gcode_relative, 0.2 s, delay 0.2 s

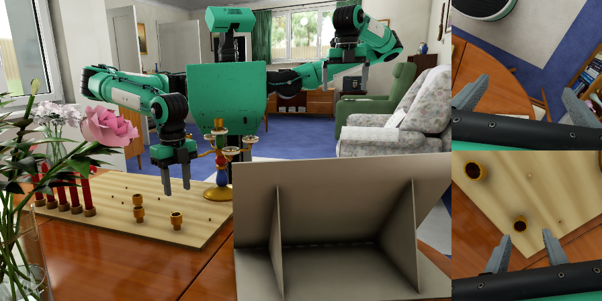R 672 -84 125, -1 0 -100, -71 71 1, 46. L 352 407 344, 0 0 -100, 0 100 0, 110. Base. Camera 1427 134 427, -96 -11 -26, -10 99 -5

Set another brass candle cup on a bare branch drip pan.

T1 G91 G1 X1.9 Y-0.2 Z-5.4 A-0.2 B0.0 C1.3 S46.4
